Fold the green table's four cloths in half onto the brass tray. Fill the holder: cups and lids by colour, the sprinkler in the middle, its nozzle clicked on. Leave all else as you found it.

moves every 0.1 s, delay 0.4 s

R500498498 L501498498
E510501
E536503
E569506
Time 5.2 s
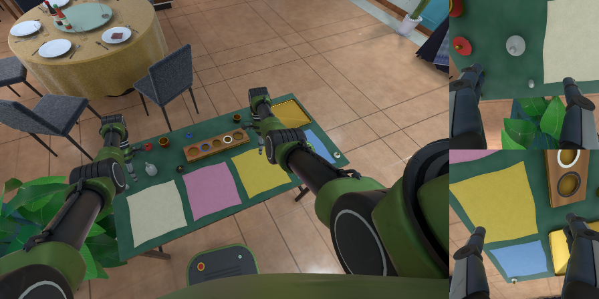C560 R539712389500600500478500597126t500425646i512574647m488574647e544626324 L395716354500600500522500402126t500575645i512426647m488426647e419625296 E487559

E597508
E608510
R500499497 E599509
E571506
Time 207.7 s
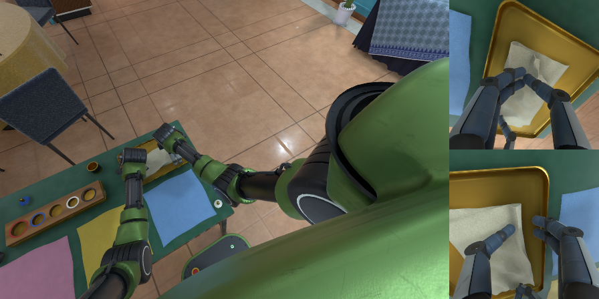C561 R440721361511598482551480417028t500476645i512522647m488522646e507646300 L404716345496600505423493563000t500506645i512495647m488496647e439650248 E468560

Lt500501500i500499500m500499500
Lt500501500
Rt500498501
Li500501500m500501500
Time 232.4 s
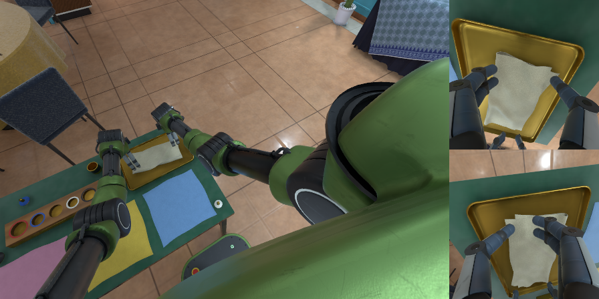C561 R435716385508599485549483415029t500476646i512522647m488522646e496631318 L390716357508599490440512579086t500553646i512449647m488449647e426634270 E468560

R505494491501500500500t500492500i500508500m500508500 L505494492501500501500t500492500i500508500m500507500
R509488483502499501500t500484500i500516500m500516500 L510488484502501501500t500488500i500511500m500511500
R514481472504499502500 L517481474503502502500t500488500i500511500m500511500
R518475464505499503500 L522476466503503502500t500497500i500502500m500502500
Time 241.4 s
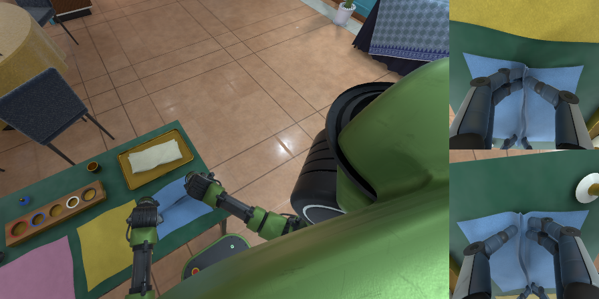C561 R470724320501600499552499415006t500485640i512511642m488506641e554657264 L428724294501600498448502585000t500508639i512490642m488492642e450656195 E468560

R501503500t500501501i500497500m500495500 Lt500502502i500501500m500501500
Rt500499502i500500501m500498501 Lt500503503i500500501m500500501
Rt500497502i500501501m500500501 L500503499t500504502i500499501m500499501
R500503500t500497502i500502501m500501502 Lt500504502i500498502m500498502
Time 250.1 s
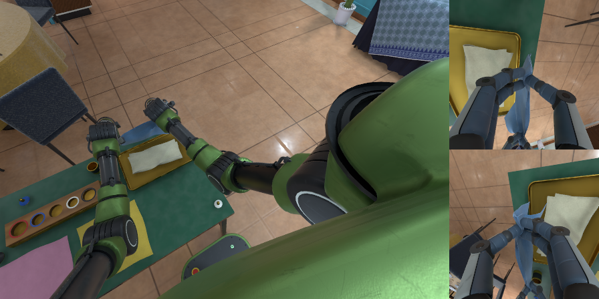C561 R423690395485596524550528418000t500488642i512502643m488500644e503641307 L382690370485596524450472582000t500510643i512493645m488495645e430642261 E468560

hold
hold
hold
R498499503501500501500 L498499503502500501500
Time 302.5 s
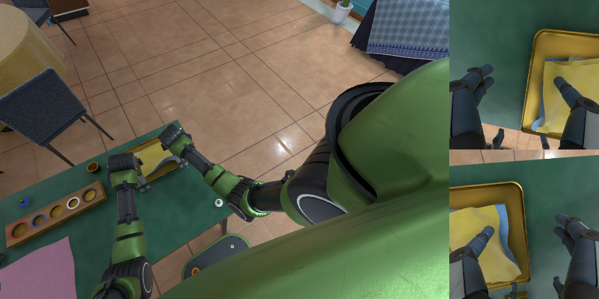C561 R447711356508599488553486416100t500441645i512558647m488557646e518653291 L411711329507599489447513583100t500559645i512442647m488442647e440654237 E468560

R520486475504500502500t500513500i500488500m500488500 L514486476504500502500t500487500i500512500m500513500
R522486471504500503500t500501500i500499500m500499500 L516486472504500503500t500499500i500501500m500502500
R523487470504500503500t500508500i500494500m500494500 L517488471504501503500t500492500i500506500m500507500
R523491470504500502500t500504500i500497500m500497500 L518491470504501503500t500496500i500503500m500503500
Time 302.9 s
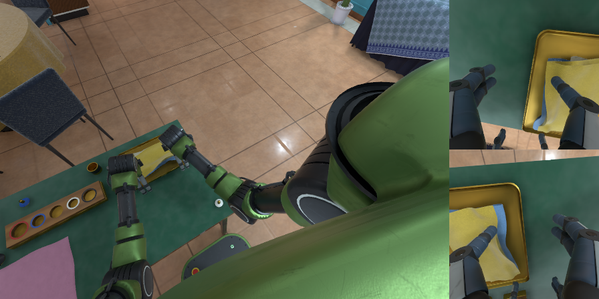C561 R449710354507599490553488416085t500448645i512551647m488550646e520653289 L412709327507599490447512584086t500551645i512449647m488448646e441654235 E468560

R523494470504500502500t500505500i500495500m500495500 L518494470504500502500t500495500i500505500m500505500
R523497469t500501500i500499500m500499500 L518497469503500501500t500499500i500501500m500501500
R523499468502500501500t500511499i500492500m500492500 L518499469502500501500t500489499i500508500m500508500
R524500468502500501500t500501500i500497500m500497500 L518500468t500499500i500503500m500503500
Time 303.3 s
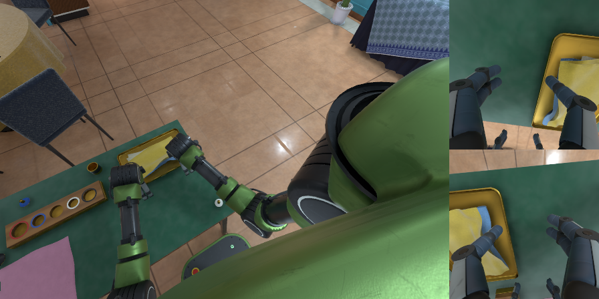C561 R456705345503600495553494416069t500457645i512544647m488543647e529656281 L417705318503600495447506584069t500543645i512456647m488456646e444657225 E468560

R523500468t500506500i500495500m500495500 L519500469501500501500t500494500i500505500m500505500
R522500470501500501500t500496501i500501500m500501500 L518500470501500501500t500504501i500499500m500499500
R519499473501500501500t500497500 L516499473501500501500
R515500479i500501500 L513500478t500504500i500499500m500499500
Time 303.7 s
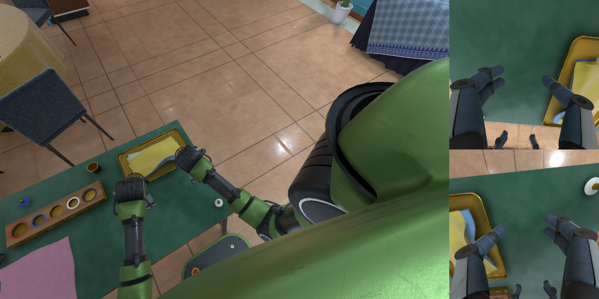C561 R464704335502600498553498415057t500464645i512539647m488538647e540658272 L423704308501600498447502584057t500536645i512461647m488462647e448658212 E468560

R511500485 L509500484
hold
R503500496
hold
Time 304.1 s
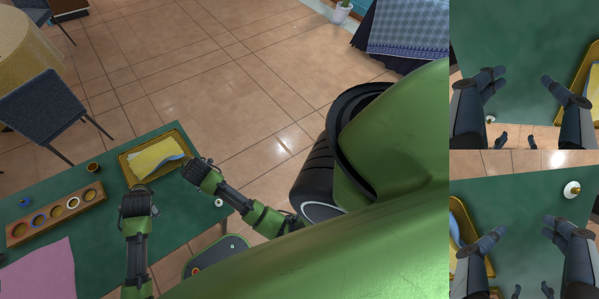C561 R470704326500600500553500415058t500462646i512538647m488537647e551657265 L428704299500600500447500585058t500538646i512462647m488462646e449657200 E468560

hold
B500501500
L501499499501500500500 B500506500
R500499499 B500514500
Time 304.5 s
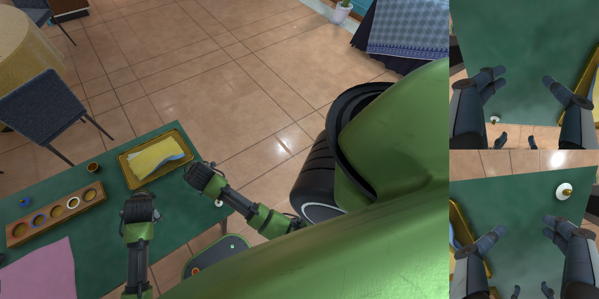C561 R472704323500600500553500415059t500461645i512538647m488538647e555656263 L430704296500600500447500584060t500539645i512462647m488462646e449656196 E468560

B500522500
B500528500
B500535501
B500542501
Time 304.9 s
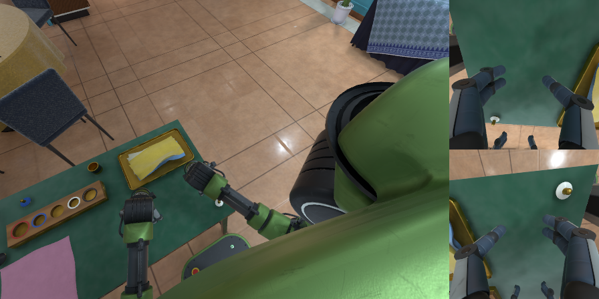C561 R472704323500600500553500415059t500461645i512538647m488538647e554656262 L429704296500600500447500584060t500539645i512462647m488462646e449656196 E468560

B500547500
B500552500
B500557501
B501561501
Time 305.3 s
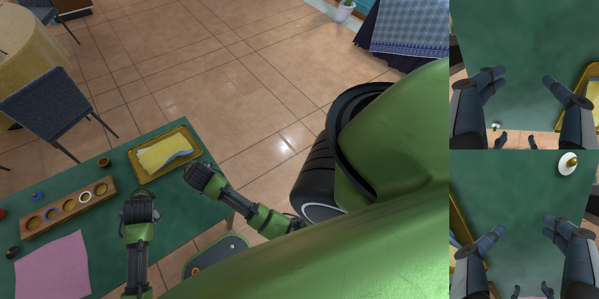C561 R472704323500600500553500415059t500461645i512538647m488538647e556656264 L430704296500600500446500584060t500539645i512462647m488462646e451656196 E468560

B501565501
B500568500
B500569500
B500570501
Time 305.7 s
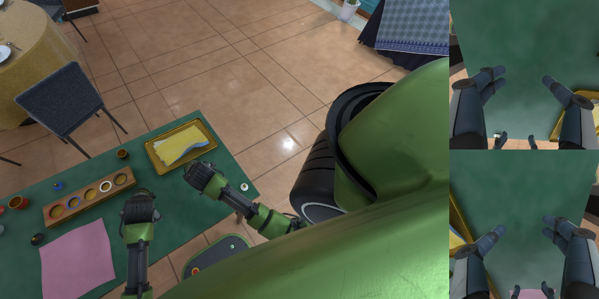C561 R472704323500600500553500415059t500461645i512538647m488538647e557656264 L430704296500600500447500585060t500539645i512462647m488462646e451656197 E468560

B500571501
B500571501
B500569501
B500567501
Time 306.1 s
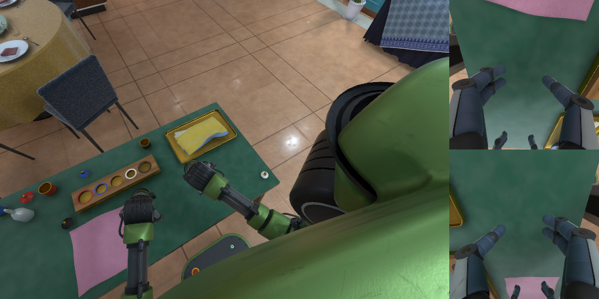C561 R473704323500600500553500415059t500461645i512538647m488538647e558656265 L430704296500600500447500585060t500539645i512462647m488462646e453656198 E468560

B500565500
B500562500
B500557501
B501552501
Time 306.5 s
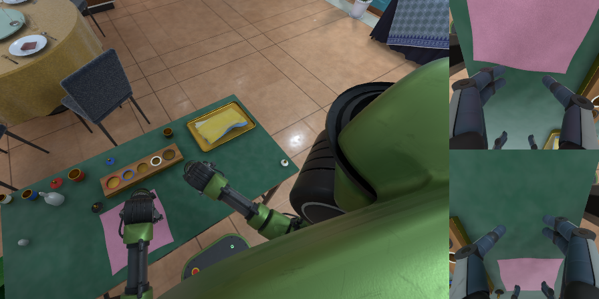C561 R473704323500600500553500415059t500461645i512538647m488538647e558656265 L430704296500600500447500585060t500539645i512462647m488462646e453656198 E468560

B501547500
B500541500
B500535501
B500529501
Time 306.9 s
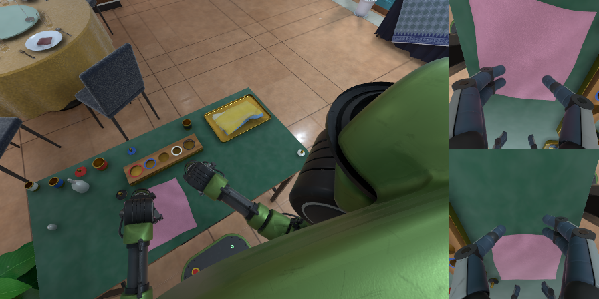C560 R473704323500600500553500415059t500461645i512538647m488538647e558656265 L430704296500600500447500585060t500539645i512462647m488462646e452656198 E468560

B500522500
B500514500
B500506500
hold
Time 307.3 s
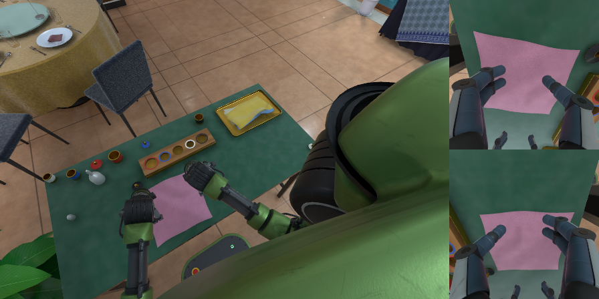C561 R473704323500600500553500415059t500461645i512538647m488538647e557656264 L430704296500600500447500585060t500539645i512462647m488462646e451656197 E468560

hold
hold
hold
hold
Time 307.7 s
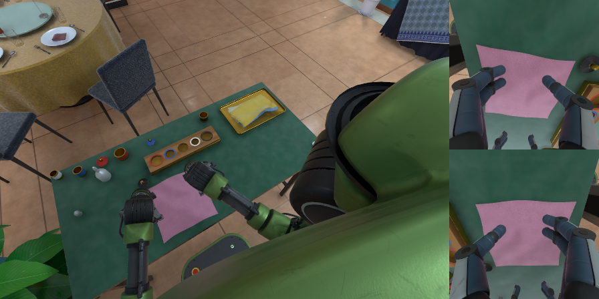C560 R473704323500600500553500415059t500461645i512538647m488538647e556656263 L431704297500600500447500585060t500539645i512462647m488462646e450656196 E468560

R499505499 L499505499
R500511499500501500500 L499511500500501500500
R500519499 L499519502
R499524499500502500500 L498524503499502500500
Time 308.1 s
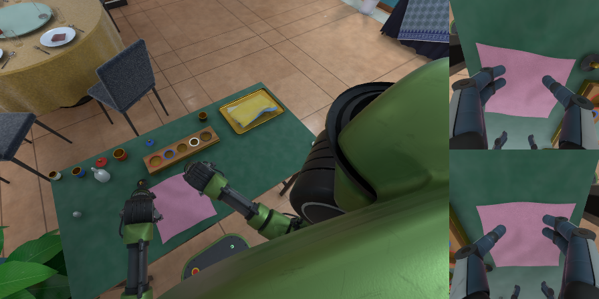C561 R472704323500600500553500415059t500461645i512538647m488538647e554656262 L430704296500600500447500584060t500539645i512462647m488462646e449656196 E468560

R499527500499502499500 L498527503499502500500
R498528500 L497528502499503499500
R498527499500502500500 L497527502
R499524499500502500500 L498524502500502500500
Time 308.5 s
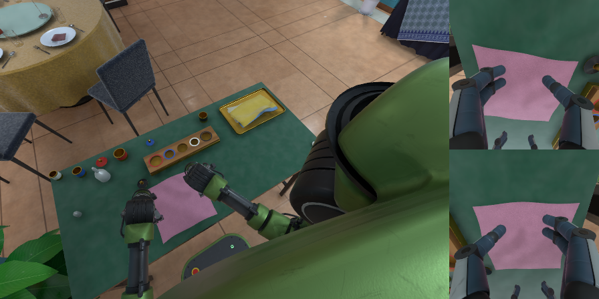C561 R472708323500600500553499415059t500461645i512538647m488538647e555656263 L430708297500600500447500585060t500539645i512462647m488462646e449656196 E468560

R500518499 L499518501500501500500
R500513499500501500500 L499513500500501500500
R500507499
L500503500
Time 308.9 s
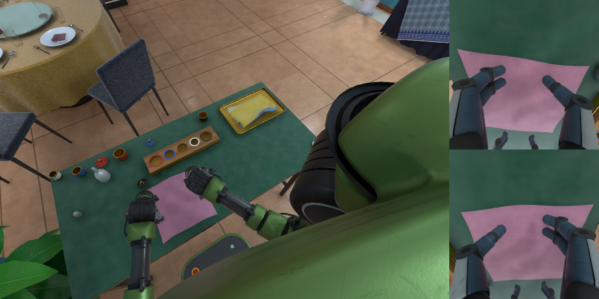C561 R472718323501600499551498414059t500461645i512538647m488538647e553657263 L429718298501600499450502586060t500539645i512462647m488462646e450657198 E468560

hold
hold
hold
R501500499 L501500499
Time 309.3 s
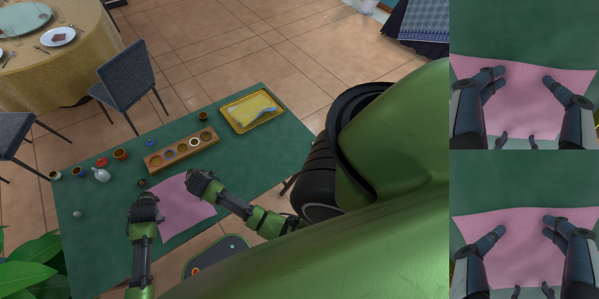C561 R471722323501600499550498413059t500461645i512538647m488538647e553657264 L428722298501600498451502587060t500539645i512462647m488462646e450657199 E468560

R501501499 L501501499
R501503499 L500503499
R500504499 L500504499
R500504499 L500504499
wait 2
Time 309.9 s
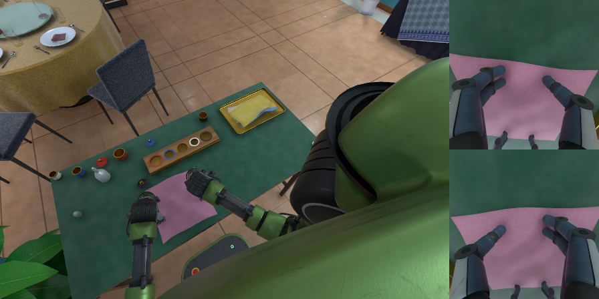C561 R471723323501600499549498413059t500461645i512538647m488538647e553657264 L428723298501600499451502587060t500539645i512462647m488462646e450657199 E468560

hold
Rt500500501
Lt500501501
Rm500501500 Lm500499500
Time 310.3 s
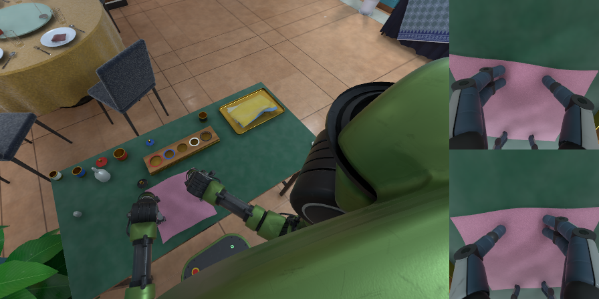C561 R471723323501600499549499413060t500461645i512538647m488538647e552657264 L428723299501600499451501587059t500539645i512462646m488462646e449657199 E468560

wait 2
Rt500508500i500492500m500491500 Lt500492500i500508500m500508500
R500503499t500512500i500488500m500488500 Lt500488500i500512500m500512500
Rt500512500m500488500 Lt500488500m500512500
R501503499t500499500i500488500m500488500 L500503499t500502500i500499500m500512500
Ri500487500m500488500 L500503498i500497500m500512500
Ri500488500m500495500 Lt500493498i500505499m500502499
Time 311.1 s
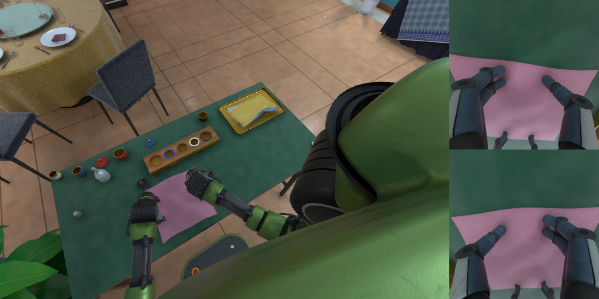C561 R471723323501600500549499413056t500462646i512536647m488535647e553657264 L428723299500600499451501587057t500537646i512462646m488465647e449657199 E468560

Ri500499500m500495500 Lt500482496i500513498m500508497
R500502501t500508499i500495498m500497499 Lt500472491i500520495m500514494
Rt500518496i500488496m500490496 Lt500475491i500522495m500516494
Rt500527492i500481493m500484493 Lt500482493i500520495m500514495
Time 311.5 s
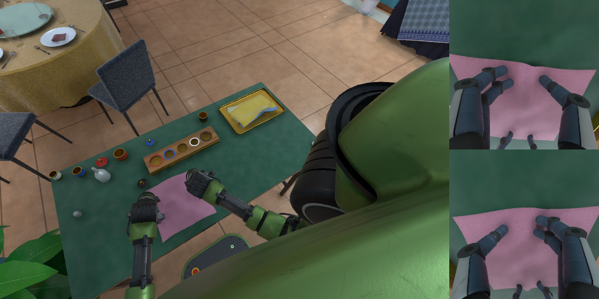C561 R471723323501600499549499413042t500464646i512526647m488520647e553657264 L428723299501600499451501587046t500534646i512465646m488477647e449657199 E468560

R501502499t500526491i500482493m500483493 L500500500t500490497i500513497m500510497
Rt500519493i500485495m500486495 L501501499t500494500i500509499m500508499
Rt500491506i500508505m500511505 L501499499t500497501i500505500m500506500
Rt500489507i500511506m500510506 Lt500496500i500504500m500507499
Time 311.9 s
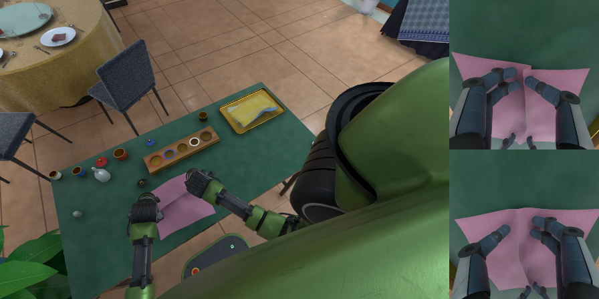C561 R471723323501600499549499413033t500468645i512521646m488516646e553657264 L428724298501600498451502587008t500510639i512481643m488488642e449657199 E468560

Rt500500502i500503502m500501502 Lt500494498i500505499m500508498
Rt500515494i500490496m500488495 Lt500493498i500505499m500509498
Rt500520491i500485494m500484493 Li500506499m500509497
Rt500494504i500507503m500509503 Lt500514507i500492505m500490504
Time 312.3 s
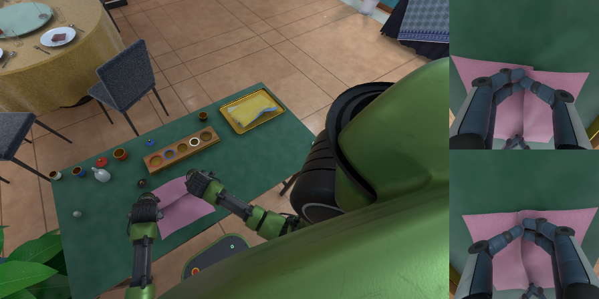C561 R471724323501600499549498413004t500486641i512509643m488507643e553657264 L428724298501600499451502587000t500502638i512493641m488495642e449657199 E468560

Rt500488506i500512505m500514505 Lt500516507i500490505m500485504
Rt500487507i500514505m500516505 Lt500515506i500490504m500483504
R501500499t500491504i500510503m500511503 Lt500513504i500490503m500486503
Rt500493503i500508502m500508502 Lt500512503i500492501m500490501
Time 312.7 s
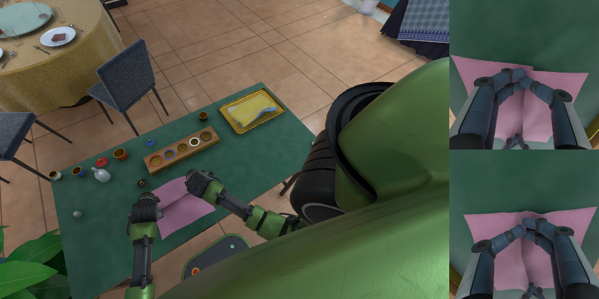C561 R471724323501600499549498413000t500492640i512505642m488504643e553657264 L428724298501600499451502587000t500501639i512494643m488496643e450657199 E468560

Rt500493502m500505501 Lt500512503i500493501m500493501
Rt500493501 Lt500512503i500494501
Ri500502500m500503500 Lt500511503m500498501
Rm500502500 Lt500511503m500499501
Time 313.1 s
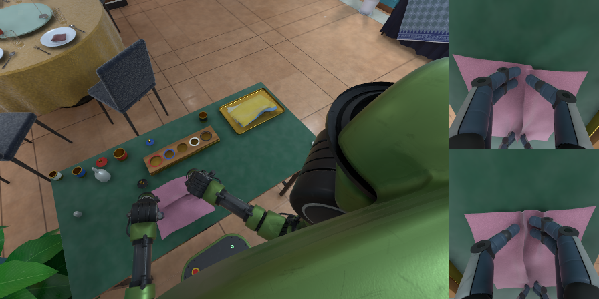C560 R471723323501600499550499413016t500484646i512517647m488517647e552657265 L428723299501600499451501587011t500512644i512486646m488482647e449657200 E468560

Ri500501500m500501500 Lm500501501
Li500498500m500502500
Ri500500501m500499500 Li500499500m500503500
Ri500499500
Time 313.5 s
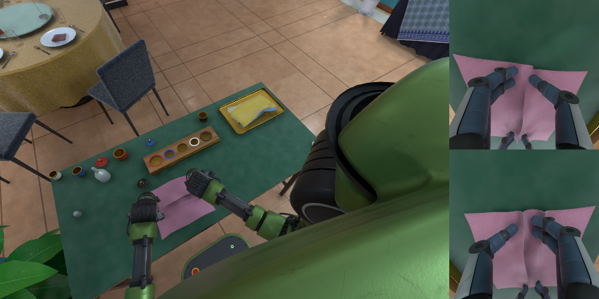C561 R471723323501600499550499413021t500481646i512519647m488519647e552657264 L428723299501600499451501587020t500517645i512482647m488478647e449657199 E468560

Rt500496501m500499500 Lt500506502i500501500m500504499
Rt500497501i500499500m500499500 Li500502500
Ri500499500 Lt500505502i500503500m500505499
Ri500498500m500499500
Rt500502501i500495500m500497500 Lt500505502m500501500
Rt500505500i500494500m500495500 Lt500505502i500502500
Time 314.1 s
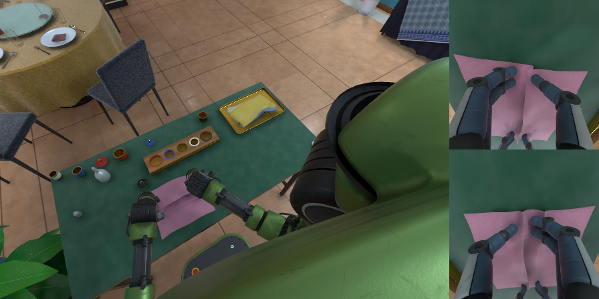C560 R471723323501600499550499413020t500481646i512518647m488518647e552657265 L428723299501600499451501587022t500520646i512481647m488480647e449657199 E468560

Rt500506500i500493500m500495500 L500503499
Rt500507499i500493499m500495500 Lt500504502
R501502499t500501499i500493499m500495500
Ri500493499m500495500 L500503499
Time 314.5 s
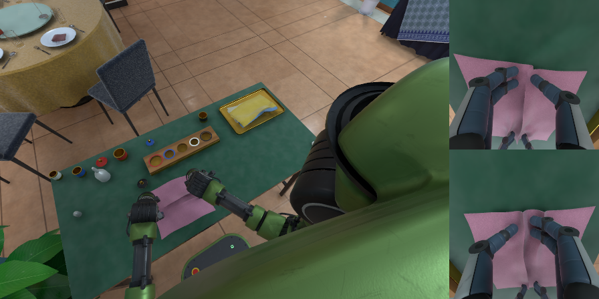C560 R471723323501600499550499413017t500482646i512517647m488516647e552657265 L428723299501600499451501587018t500519646i512483647m488484647e449657199 E468560

Ri500494500m500494500
R501502499i500495500m500494500
Ri500495500m500494500 L500502499t500504501
Ri500494499m500494499 Li500499500
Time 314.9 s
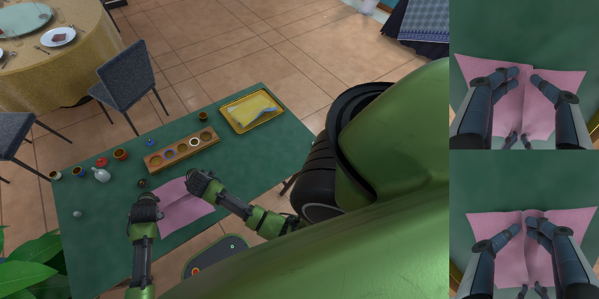C561 R471723323501600499549499413008t500485646i512509647m488510647e552657264 L428723298501600499451501587017t500518646i512484647m488484647e449657199 E468560

Rt500504499i500496498m500496498
Rt500514495i500489495m500489495 L499503500t500502501
Rt500522489i500482490m500485491 Lt500502500
Rt500522488i500482490m500483491
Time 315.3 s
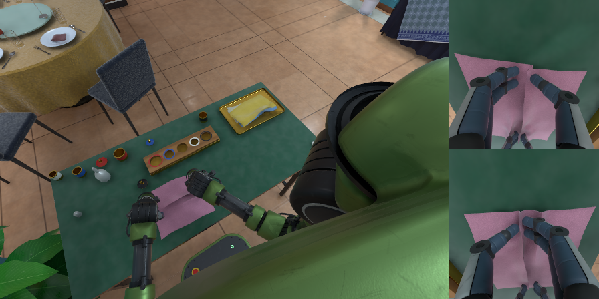C560 R471723323501600499550499413005t500484645i512505647m488506647e552657265 L428723299501600499451501587018t500519646i512484647m488484647e449657199 E468560

hold
R500501499 Lt500503501
R500502500
Lt500502501i500501500
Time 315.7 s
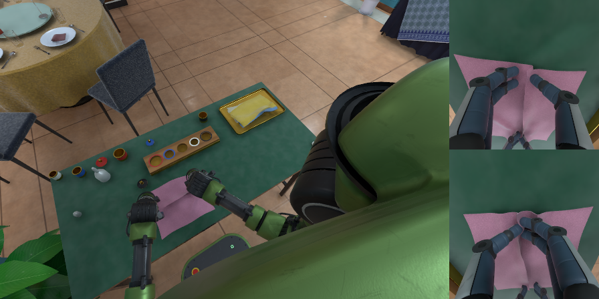C561 R471723323501600499549498413000t500489644i512501645m488500645e552657264 L428723298501600499451501587017t500518646i512483647m488484647e449657199 E468560

L500503499
hold
Li500501499
hold
hold
Lt500502501
Li500499501
L500503498
Lt500502501
hold
hold
hold
hold
hold
Lt500501501
hold
hold
hold
Lt500501500
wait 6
Li500499500
hold
L500504498
hold
L500503498
hold
Li500499500
hold
hold
hold
L500504498
hold
L500503498
hold
Lt500500501
Li500500501
hold
hold
Lt500501501
Li500500499
hold
hold
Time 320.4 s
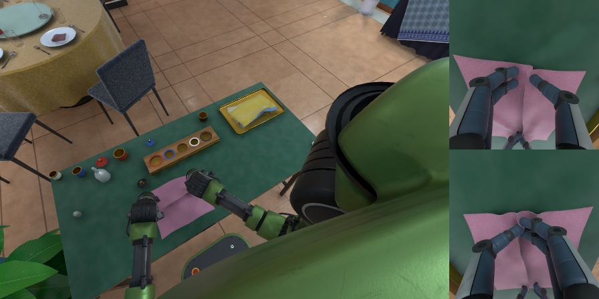C561 R471723323501600499549498413000t500490643i512501645m488500645e552657264 L428723299501600499451501587017t500517646i512484647m488484647e449657199 E468560

hold
hold
Lt500501500
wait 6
L500500500500500500500
hold
hold
hold
Lt500508500i500493500m500493500
Lt500519500i500485501m500485500
Lt500525499i500482500m500482500
Lt500523499i500487500
Lt500516498
Lt500503500
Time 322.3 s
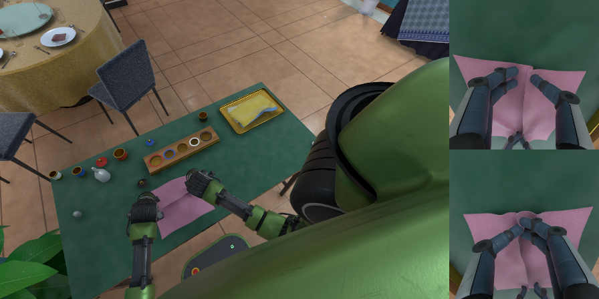C561 R471723323501600499549498413000t500490643i512501645m488500645e552657264 L428723299501600499451501587023t500520645i512481646m488481647e449657199 E468560

Lt500497501i500502500m500503500
Lt500488500i500507499m500508499
Lt500494501i500499500m500499500
Lt500495500
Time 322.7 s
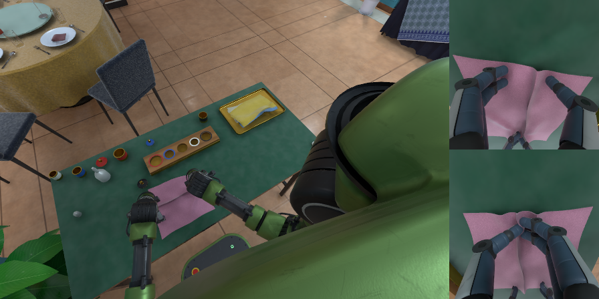C561 R471723323501600499549498413000t500490643i512501645m488500645e552657264 L428723299501600499451501587063t500546644i512466646m488465647e449657199 E468560

hold
Lm500498500
hold
hold
